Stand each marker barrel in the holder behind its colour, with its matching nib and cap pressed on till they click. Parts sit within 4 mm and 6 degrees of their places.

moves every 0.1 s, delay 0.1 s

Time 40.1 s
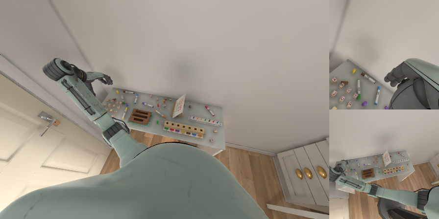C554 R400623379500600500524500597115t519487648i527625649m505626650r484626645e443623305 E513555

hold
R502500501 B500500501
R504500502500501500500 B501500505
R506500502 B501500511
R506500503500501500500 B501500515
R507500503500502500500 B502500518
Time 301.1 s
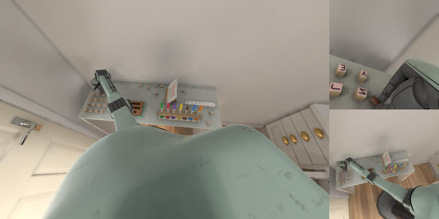C561 R367687403493600504415492552000t519544649i522568650m508552589r487548579e446619319 E467562

R514501510
R515501509
R514501508
R513501508
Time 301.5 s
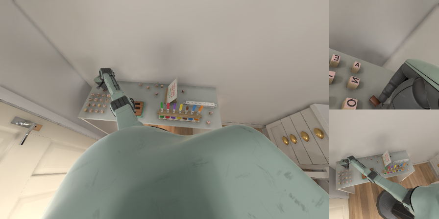C561 R373687407493600504415492552000t519544649i522568650m508552589r487548579e449619321 E467562

R511500507
R509500505
R505501502
R502500501
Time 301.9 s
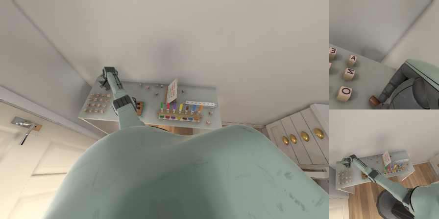C561 R377687410493600504415492552000t519544649i522568650m508552589r487548579e452619322 E467562

R500498500
R500496500
R500492500
R500488500
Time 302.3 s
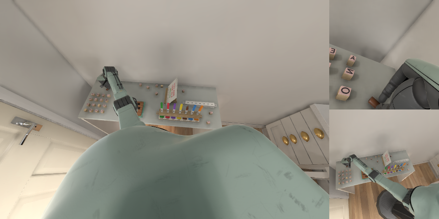C561 R378686410493600504415492552000t519544649i522568650m508552589r487548579e452619322 E467562

R500485500
R500485500
R500491500
R500497500
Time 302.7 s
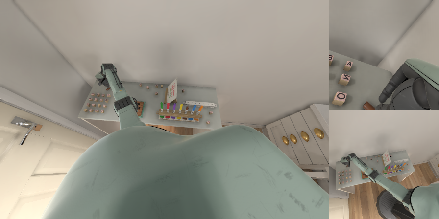C561 R378679410493600504415492552000t519544649i522568650m508552589r487548579e452620322 E467562

hold
hold
R500502499500503500500
R499504499499506500500
R499505498499509501500
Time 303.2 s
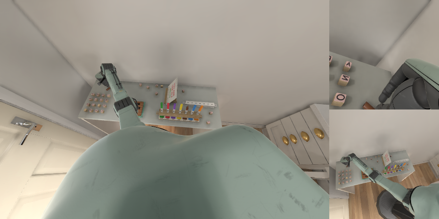C561 R378680409493600504417493555000t519544649i522568650m508552589r487548579e452621321 E467562

R499504498499511501500
R499505497498509501500
R499505498499507500500
R500508499500504500500
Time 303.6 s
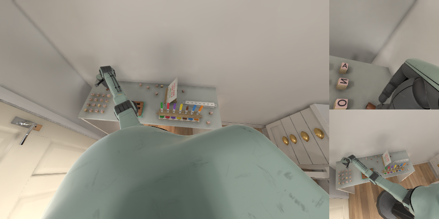C561 R377682409492600502425493566000t519544649i522568650m508552589r487548579e452624318 E467562

R500509500
R500509500
R500507500
R500505500
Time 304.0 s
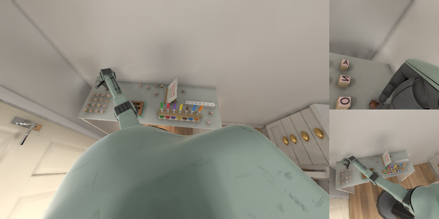C561 R377686408492600502427493567000t519544649i522568650m508552589r487548579e452625317 E467562

R500504500
Rt501500500
hold
hold
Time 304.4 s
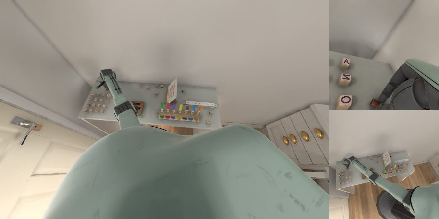C561 R377687409492600503427493567000t519544649i522568650m508552589r487548579e452625318 E467562

R501502500500504500500
R502502500500508500500
R503502500500511500500
R503502501500513500500
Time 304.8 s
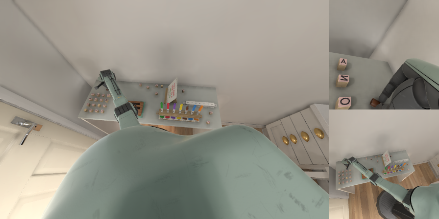C561 R378687409492600503432493573000t520544649i522568650m508552589r487548579e452626316 E467562

R503502501500514500500
R503502500500516500500t500501500
R504502500500517499500
R504502501500516499500
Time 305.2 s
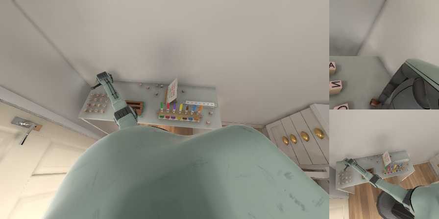C561 R379687409493600504450492587000t520544649i522569650m508552589r487548579e451629312 E467562

R503502501500515499500
R503502501500514500500
R503502500500512500500
R503502500500510499500t499501500
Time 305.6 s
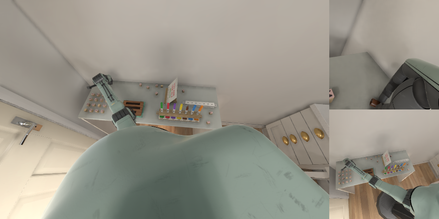C561 R380687410494600506470492595000t520544649i522569650m508552589r487548579e449630310 E467562

hold
hold
R500500500
R500497500
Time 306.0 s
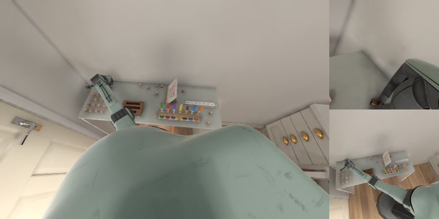C561 R381687410495600506477493597000t519544649i522569650m508552589r487548579e448630310 E467562

R500493500t500501499
R500489500
R500485500t500499500
R500483500
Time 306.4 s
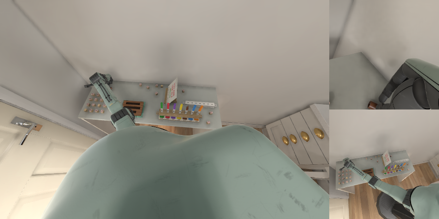C561 R381684410495600506476493597000t519545648i522568650m508552589r487548579e448630309 E467562

R500489500
hold
hold
R500497500
R500493500
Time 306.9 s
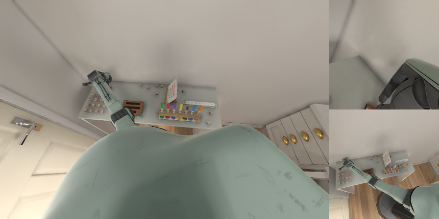C561 R381680410495600506476493597000t519544649i522568650m508552589r487548579e448629310 E467562

R500492500
R500493500
hold
R500499500
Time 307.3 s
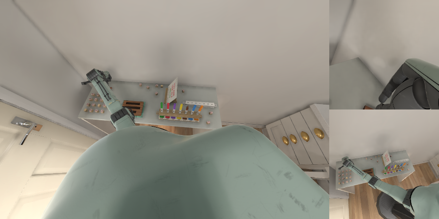C561 R381677410495600506476493597000t519544649i522568650m508552589r487548579e447629310 E467562

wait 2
Rt501499501i500503501
Rt500487503i498517503
Rt500469503i498533503
Rt500457500i498537500
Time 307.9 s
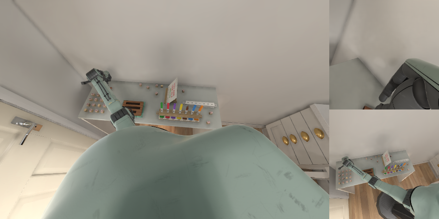C561 R381677410495600506476493597004t519540650i521574652m508552589r487548579e447629310 E467562

Rt501463497i500532496
Rt501476496i501520496
Rt500486497i500516496
hold
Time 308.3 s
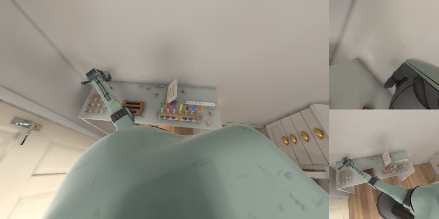C561 R381677410495600506476493597069t520495649i520614652m508552589r487548579e447629310 E467562

hold
hold
Rt500507501i500495501
R500500500500500501500t500510501i500492501
R500500500499500502500t500512501i500490501
